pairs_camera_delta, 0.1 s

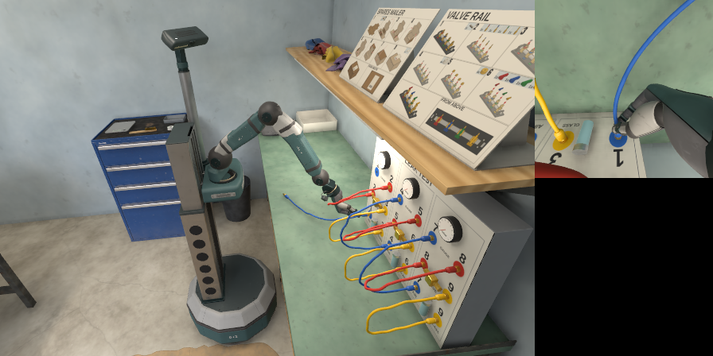R 403 163 1293, 84 42 -34, 3 59 80, 0, tips 16 37 126, 16 54 126, 7 45 62. Base. Camera 909, -6 -85 -52

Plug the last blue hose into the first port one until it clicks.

position x=+14 y=-3 z=+1 rotation rx=-0.1 ry=-0.4 rz=-0.3 grip=+1 thumb thumb_x=+4 thumb_y=+39 thumb_z=-20 index index_x=+8 index_y=-38 index_z=-21 middle middle_x=+0 middle_y=+0 middle_z=+0 | base forward=+0 left=+0 turn_left=+0.0
